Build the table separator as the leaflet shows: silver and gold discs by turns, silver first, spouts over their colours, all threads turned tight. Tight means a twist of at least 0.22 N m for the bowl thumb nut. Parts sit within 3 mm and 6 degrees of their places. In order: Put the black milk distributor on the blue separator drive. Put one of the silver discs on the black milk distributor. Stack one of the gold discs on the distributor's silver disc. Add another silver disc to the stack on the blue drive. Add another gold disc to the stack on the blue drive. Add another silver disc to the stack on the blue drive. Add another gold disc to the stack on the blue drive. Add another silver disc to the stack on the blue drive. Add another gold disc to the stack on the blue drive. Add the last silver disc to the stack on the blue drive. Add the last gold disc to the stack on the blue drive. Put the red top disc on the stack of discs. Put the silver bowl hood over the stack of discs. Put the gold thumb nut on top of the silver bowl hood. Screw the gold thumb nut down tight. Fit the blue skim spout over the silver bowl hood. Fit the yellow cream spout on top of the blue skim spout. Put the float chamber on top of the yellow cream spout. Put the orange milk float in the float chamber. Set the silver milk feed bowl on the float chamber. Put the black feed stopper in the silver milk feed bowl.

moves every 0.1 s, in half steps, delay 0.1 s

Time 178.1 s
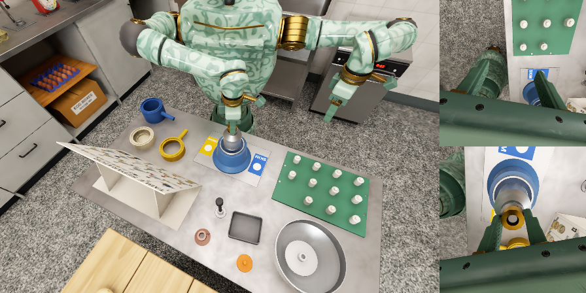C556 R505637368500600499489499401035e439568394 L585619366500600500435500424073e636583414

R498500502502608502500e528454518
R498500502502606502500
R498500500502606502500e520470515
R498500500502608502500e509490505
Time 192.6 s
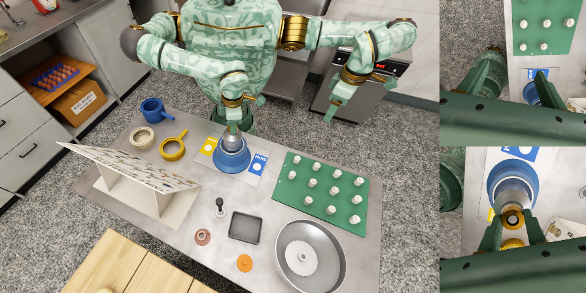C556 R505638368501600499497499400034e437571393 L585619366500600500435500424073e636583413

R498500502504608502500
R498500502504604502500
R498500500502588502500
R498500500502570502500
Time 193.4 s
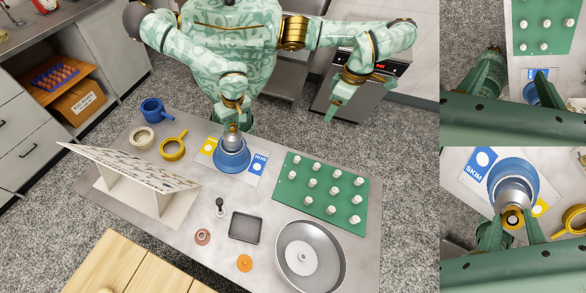C556 R505638368500600500413500451034e443559398 L585619366500600500435500424073e636583413

R498500500500518500500e511488505
R498500500500538500500e507490505
R498500500500558502500e506494503
R498500500502568502500e504496502
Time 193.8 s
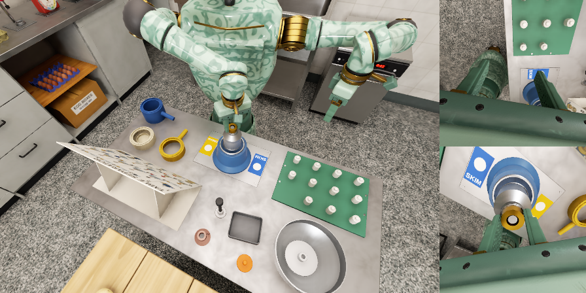C556 R505638368500600500405500468034e444557398 L585619366500600500435500424073e636583413

R498500500502564500500e500500500
R498500500500550500500e496502500
R498500500500528500500
hold
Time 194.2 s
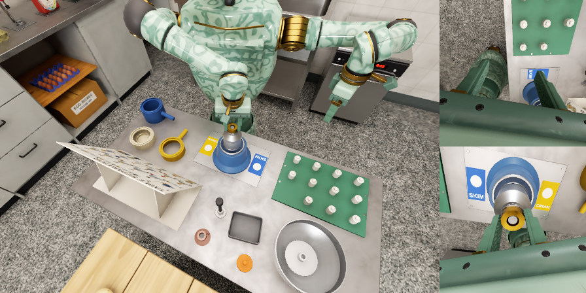C556 R505638368500600500400500508035e445557398 L585619365500600500435500424073e636583413

hold
R498500502500500500519
hold
hold
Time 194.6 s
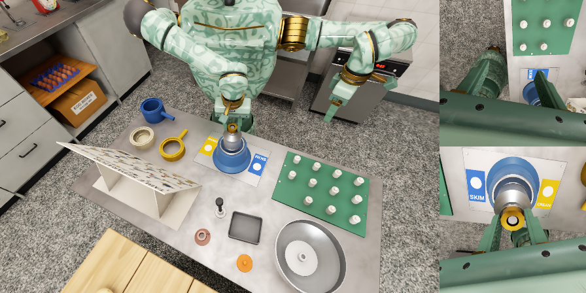C556 R505638368500600500401500510051e445557398 L585619365500600500435500424073e636583413

hold
R500492502
R494468501
R483446504
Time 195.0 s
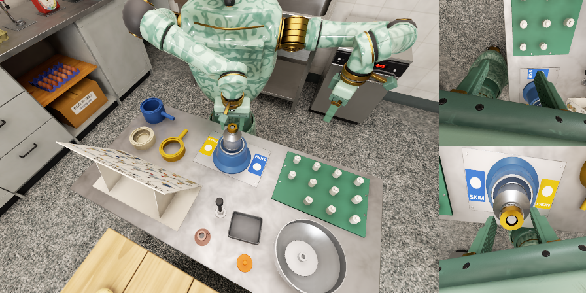C556 R505637368500600500401500510054e444557399 L585619365500600500435500424073e636583413

R450458510
R417482516500502500500
R401500518
R399508518500502500500
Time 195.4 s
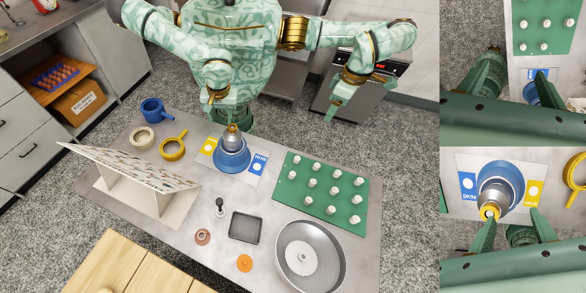C556 R492630370500600500401500511054e434552403 L585619365500600500435500424073e636583413

R401516520502504500500
R401520520502504502500
R401522520502504502500
R401524520500504500500
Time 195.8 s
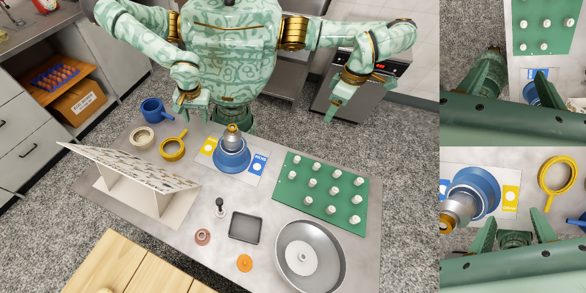C556 R470633374500600500401500513054e415553409 L585619365500600500435500424073e636583413

R401524520500504500500
R401524518502504502500
R403524518502506502500e423540549
R401524518e425544555
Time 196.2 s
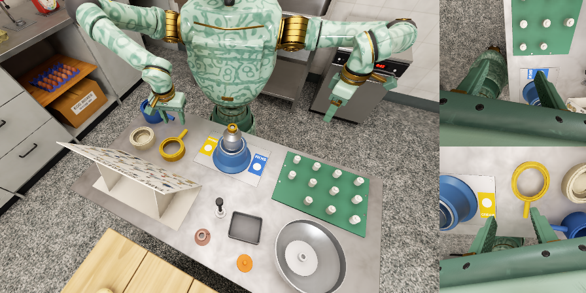C556 R449638377500600500401500517054e397557419 L585619365500600500435500424073e636583413

R401524518500504500500e428554559
R403522518500504502500e434558562
R401524518500506502500e446552564
R401524516e451556566
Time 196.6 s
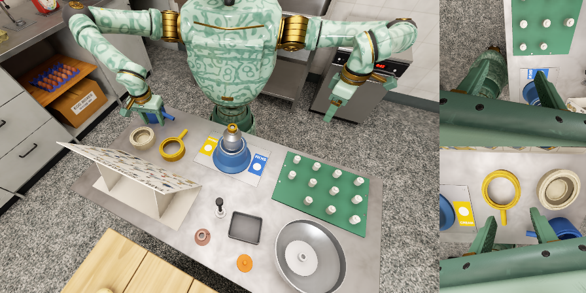C556 R427643381501600500402501520054e381569432 L585619365500600500435500424073e636583414

R401524516500504502500
R403524516500504502500
R415520516500504502500
R432516514502504502500
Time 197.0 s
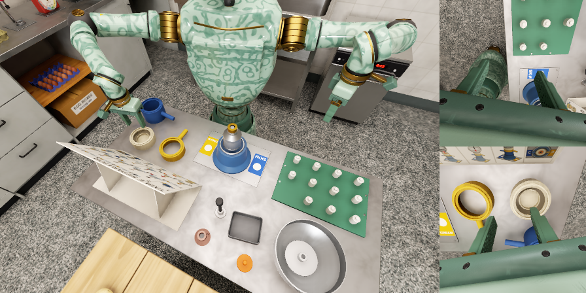C556 R406649385501600499403501523054e372580446 L585619365500600500435500424073e636583413

R461508507
hold
hold
hold
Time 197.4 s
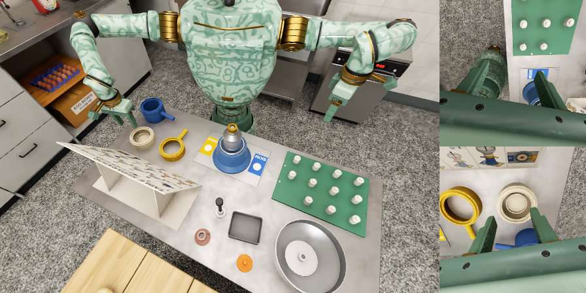C556 R399650386500600500403500525054e370583452 L585619365500600500435500424073e636583413

B500500499
R500500500 B499505492
B497513478
B495522462
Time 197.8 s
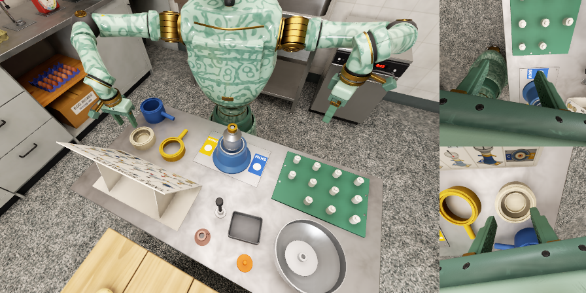C556 R399650388500600500404500526054e371583453 L584619364500600500433500425073e636583412

B494530450
B493536440
B492541432
B492542430
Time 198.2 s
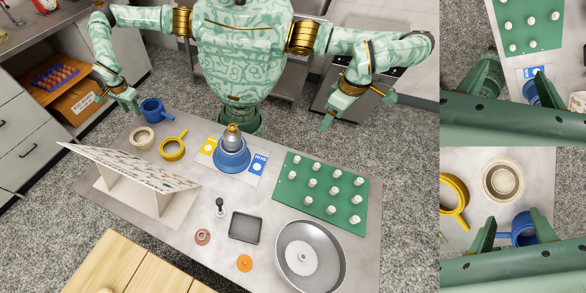C556 R400650407500600500409500541054e382583473 L580619353500600500422500437073e638583395

B490541430
B490537437
B493531448
B496523462
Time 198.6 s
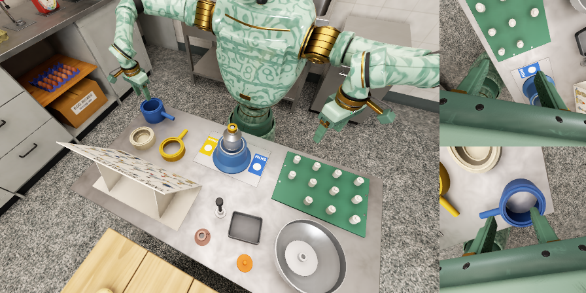C556 R406650430500600500419499559054e401584499 L572619342500600500411500454073e635581368

B498515478
B499506491
hold
hold
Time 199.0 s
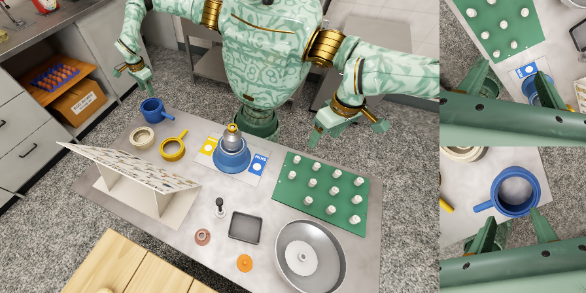C556 R409650436499600500423499563054e410584507 L569619338500600500409500459073e632581358

hold
hold
hold
hold
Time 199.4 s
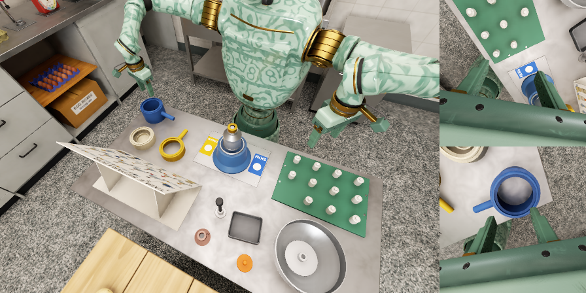C556 R409649435499600500422499563054e410584507 L569619338500600500409500459073e632581358

hold
hold
R490530499500500500540
R484556498500500500540e497520492 L494502501
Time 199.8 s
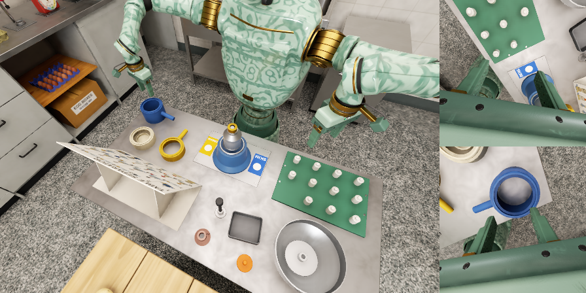C556 R409650435499600500422499563056e410584507 L569619338500600500409500459073e632581358

R484564498500498500535
R488556499
R494534499
R496514500
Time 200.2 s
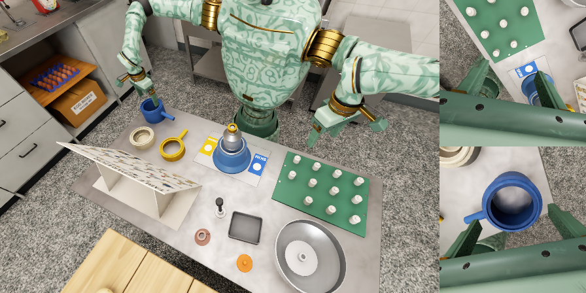C556 R407662436500600501422499563106e409589505 L569619339500600500409500459073e632581358

hold
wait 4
R496506498
R495508495
R493510495500500498500
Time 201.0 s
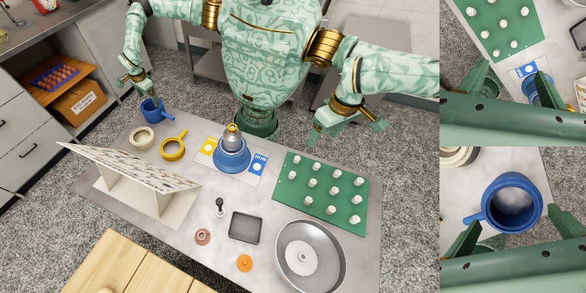C556 R406662435499600500422499563106e409589505 L569619339500600500409500459073e632581358

hold
hold
hold
R500516500
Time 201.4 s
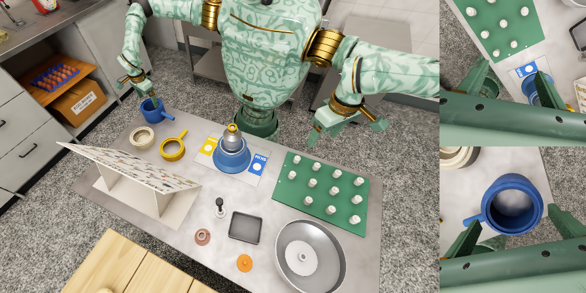C556 R406663435500600500422500563106e409589505 L569619339500600500409500459073e632581358

R500528500
R500532500500498502500
R498528500
R498518500500500500500
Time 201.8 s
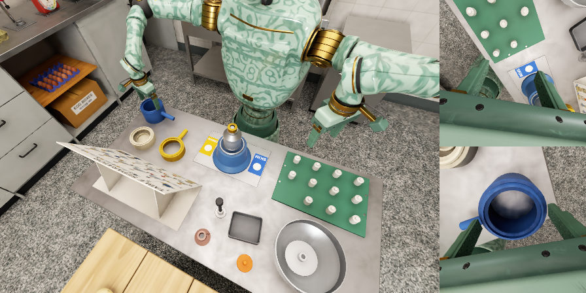C556 R407668435499600501421499562106e409591504 L569619339500600500409500459073e632581358

hold
hold
R496504500500500500460
R496504500500500500460
R496504500500500498460
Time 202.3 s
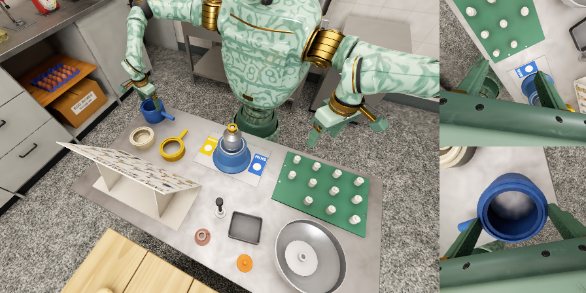C556 R407669435499600500422499562099e408591504 L569619339500600500409500459073e632581358

R496504498500500498490
R496500498500500500490
R496472498500500500490
R496440498
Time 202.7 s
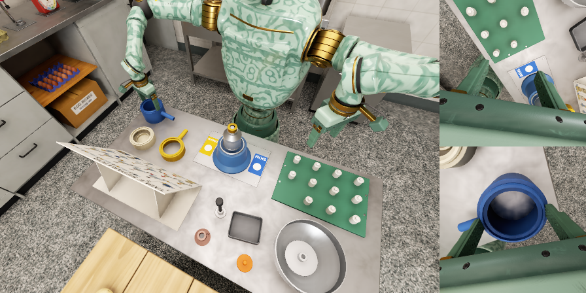C556 R407669435499600500422499562099e408591504 L569619339500600500409500459073e632581358

R505418493
R518414482
R542426467
R562446453e499448445 Le519518512
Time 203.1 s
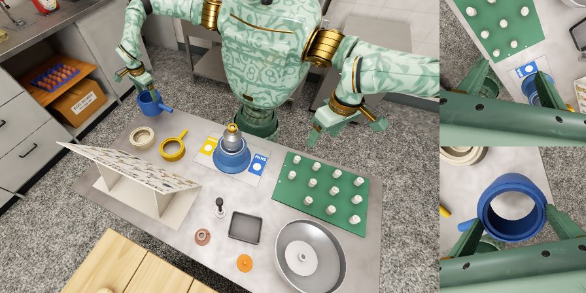C556 R409652434499600500422499562099e409586506 L569619339500600500409500459073e632581358

R571454446
R575454445
R575454445500498498500
R573456445
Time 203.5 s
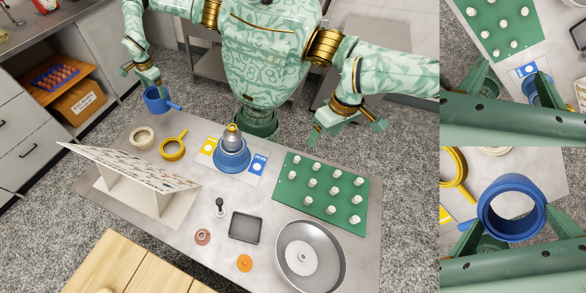C556 R424640423499600500422499562099e409577494 L569619339500600500409500459073e632581358

R573456445
R575454445
R575454445
R573454445
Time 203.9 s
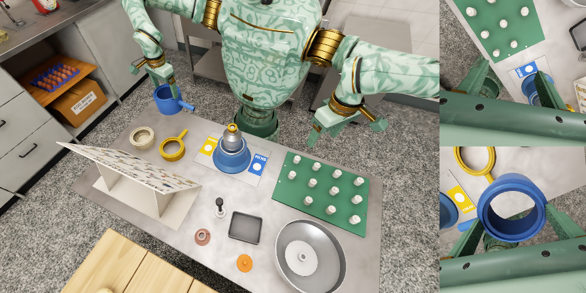C556 R441629411499600501421499562099e413567479 L569619339500600500409500459073e632581358

R573454445
R573456445500498498500
R576460443
R578466443
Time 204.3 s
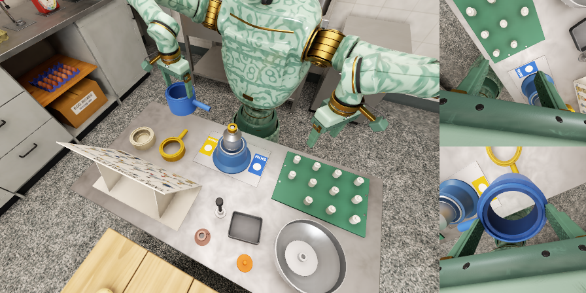C556 R459619399499600501421499561099e421557464 L569619339500600500409500459073e632581358

R580474442
R580486440
R582496438
R582504438498498500500
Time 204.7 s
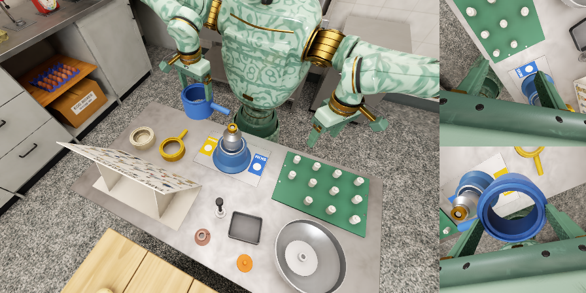C556 R477613387500600501421499561099e435551448 L569619339500600500409500459073e632581358

R584508438
R582510440
R571510446e579528435
R556508459e562540443
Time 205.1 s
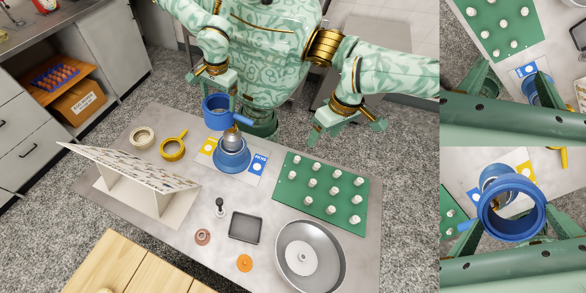C556 R496613374499600501420499560099e451552433 L569619339500600500409500459073e632581358

R527506475e545524465
Re528508483 L494502499
hold
hold
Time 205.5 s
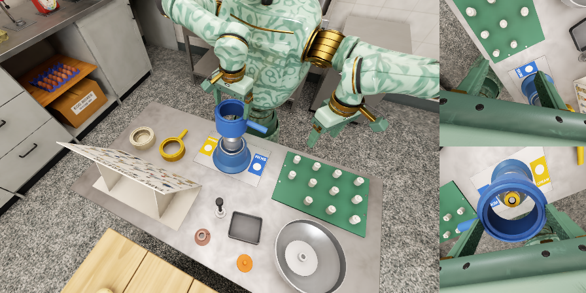C556 R504614368500600501420499560099e456558426 L569619339500600500409500459073e632581358

hold
hold
R500534502
R504566502500498500500
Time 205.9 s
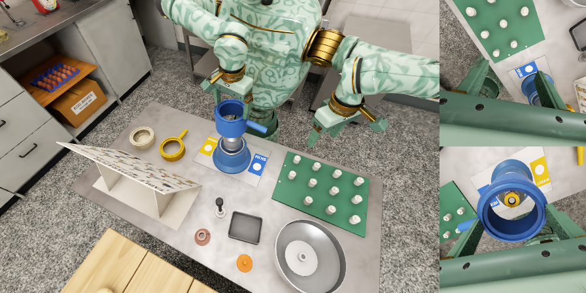C556 R504614368500600500420499560099e456558426 L569619339500600500409500459073e632581358

R502584500
R498588500
R498588502
R498580502
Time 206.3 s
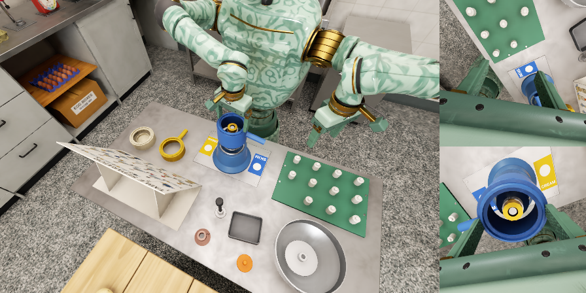C556 R505630368499600501420499560099e454566423 L569619339500600500409500459073e632581358

R498558502
R496536501
R496516501
hold
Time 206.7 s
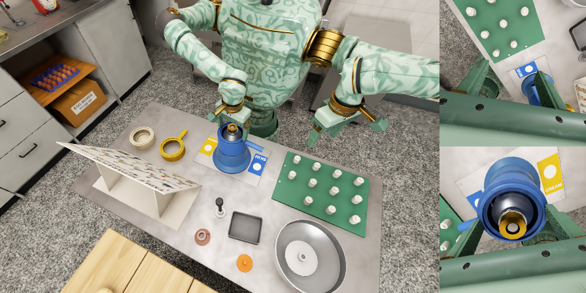C556 R505643368499600500420499560099e453573421 L569619339500600500409500459073e632581358

R498504500
hold
R496502500
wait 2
R496500501
hold
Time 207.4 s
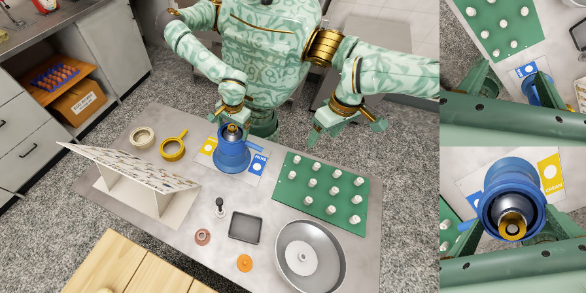C556 R505644368499600500420499560099e453574421 L569619339500600500409500459073e632581358

hold
hold
R498502500500500498510
R498502500500500498504
hold
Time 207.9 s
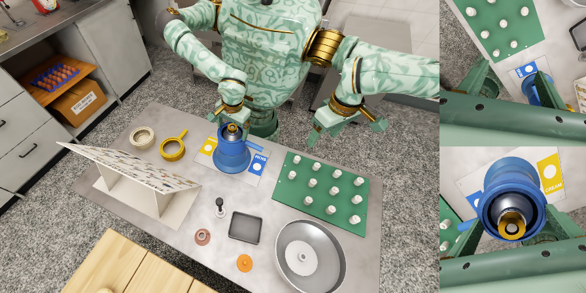C556 R505643368500600500420500560107e453574421 L569619339500600500409500459073e632581358

R496504500
R496500500
R496492500
R496482500
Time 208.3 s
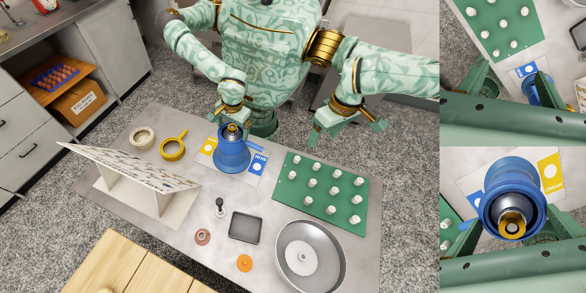C556 R505643368500600500420500560103e453574421 L569619339500600500409500459073e632581358

R496472500
R490460501
R480448501
R455456506500506500500
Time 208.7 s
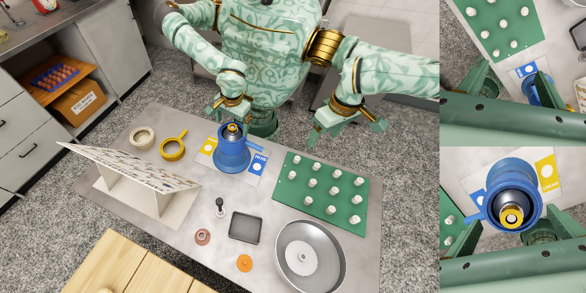C556 R504635368500600500420500560103e453570422 L569619339500600500409500459073e632581358

R424480511500516500500
R402500512500524500500
R396508513500528500500
R400520514502528500500
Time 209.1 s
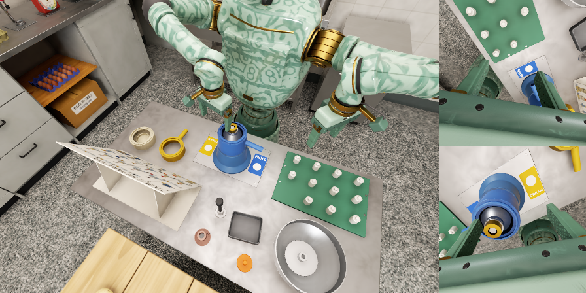C556 R490630370500600500427500568103e444566429 L569619339500600500409500459073e632581358

R408536513502530500500
R414554511502532500500
R420566510500532500500
R424572509500532500500
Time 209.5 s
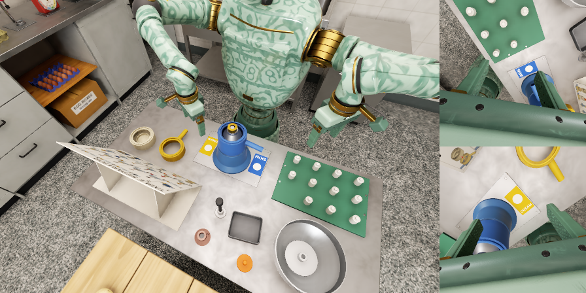C556 R468639373500600500446500584103e433569437 L569619339500600500409500459073e632581358

R426574509500532502500
R428574509500530502500
R428576509500528500500
R428576509500524500500
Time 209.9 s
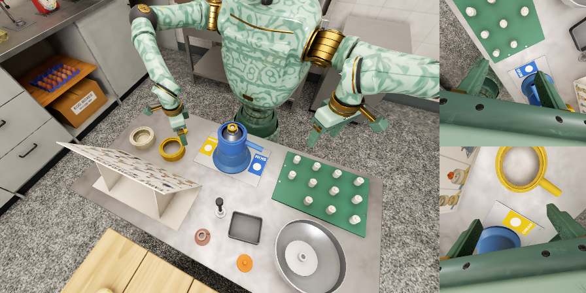C556 R453654376500600500468500595103e426577441 L569619339500600500409500459073e632581358

R428576509500522500500
R439572506500516500500
R457566505
R475550503
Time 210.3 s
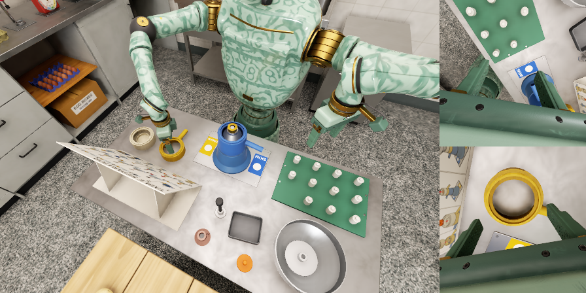C556 R439670377500600501481499598103e422588443 L569619339500600500409500459073e632581358

R488524500
hold
R498502498
hold
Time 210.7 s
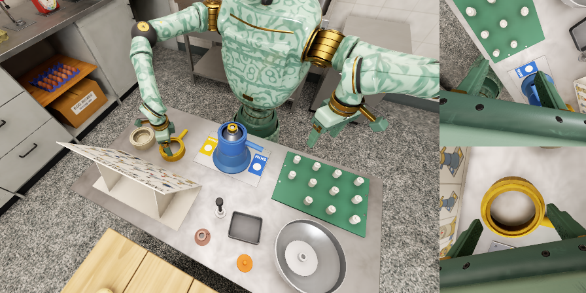C556 R437674378500600500481500598103e422592444 L569619339500600500409500459073e632581358

hold
R498504498
R500504498
R500506498
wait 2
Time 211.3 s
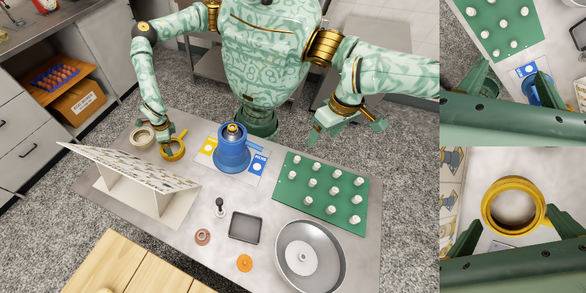C556 R438674378500600500481500598103e422592443 L569619339500600500409500459073e632581358

hold
R498518500500502500503
R498532500e512500485
R498526500
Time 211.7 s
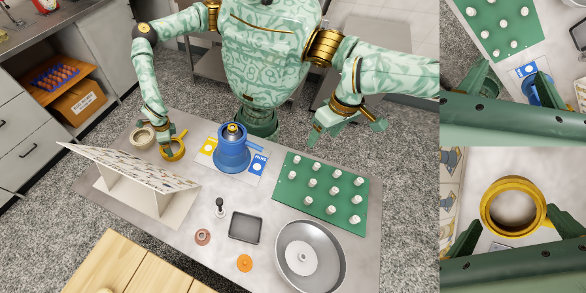C556 R438677378500600501482499598106e422592443 L569619339500600500409500459073e632581358

hold
hold
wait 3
R496504498498500500460
R496504498498500500460
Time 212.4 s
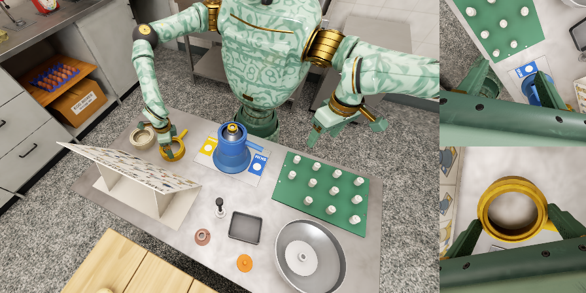C556 R438678378500600500482500598106e422593442 L569619339500600500409500459073e632581358

R498504498500500500460
R498504500500500500490
R496486500500500500490
R496454498500500498490
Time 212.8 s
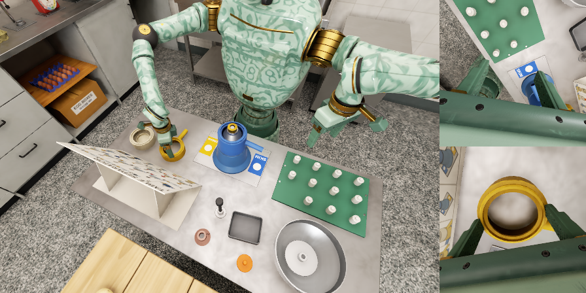C556 R438678378500600500482500598099e422593443 L569619339500600500409500459073e632581358

R496426498500498498500
R498408498500492500500
R502400496502480500500
R506400497502466500500
